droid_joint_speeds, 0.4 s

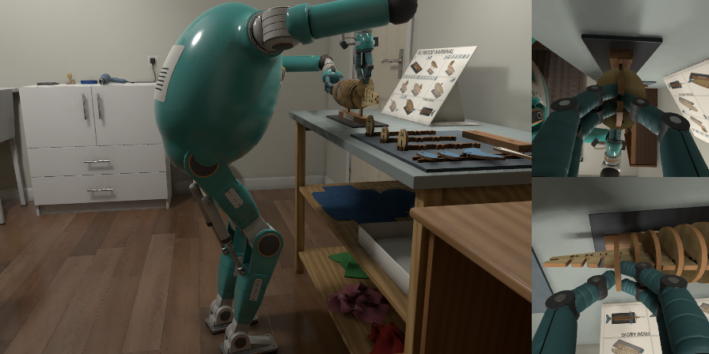R joints 110 63 -65 117 98 -95 5, 443 -126 963, 8 -1 -100, 25 97 1, 0, tips 0 -11 144, 12 6 145, -12 6 145. L joints 70 64 -41 79 -44 80 6, 518 166 905, -21 -86 -46, 97 -24 1, 0, tips 0 9 145, 12 -8 146, -12 -9 146. Torso joints 406. Base. Camera -480 -1473 1017, 37 90 -24, 92 -38 -1

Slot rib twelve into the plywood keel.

[-0.05, 0.00, -0.02, 0.02, -0.06, 0.04, 0.01, 1.00, 0.000, 0.000, 0.000, 0.000, 0.000, 0.000, 0.000, 0.000, 0.000, 0.00, 0.00, 0.00, 0.00, 0.00, 0.00, 0.00, 1.00, 0.000, 0.000, 0.000, 0.000, 0.000, 0.000, 0.000, 0.000, 0.000, 0.000, 0.000, 0.000, 0.000]
